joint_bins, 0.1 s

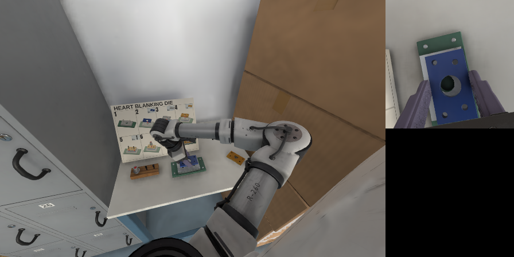R joints 79 106 -93 126 -92 99 151, 594 -198 80, -9 -41 -91, -97 25 -2, 49. Torso joints 622. Base. Camera 246 -40 575, 69 -36 -63, -47 -89 0

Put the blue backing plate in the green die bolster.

127 128 127 126 127 128 127 86 128 128 128 128
